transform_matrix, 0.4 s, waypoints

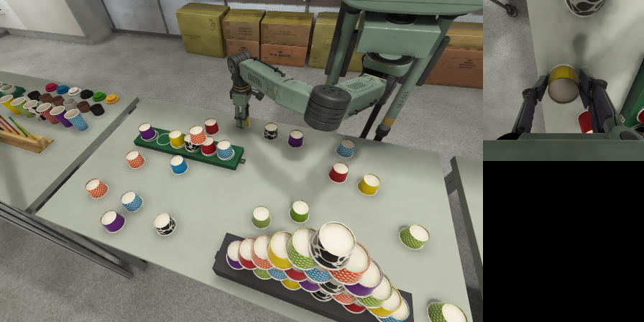R 338 -460 858, 0 -1 -100, 100 -1 0, 55. Base. Camera 1037 -183 1517, -57 -25 -78, -33 94 -7
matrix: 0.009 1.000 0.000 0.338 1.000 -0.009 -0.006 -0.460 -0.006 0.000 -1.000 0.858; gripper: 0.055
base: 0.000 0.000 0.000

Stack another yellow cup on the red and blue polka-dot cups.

matrix: 0.009 1.000 -0.001 0.338 1.000 -0.009 -0.005 -0.460 -0.005 0.000 -1.000 0.862; gripper: 0.050
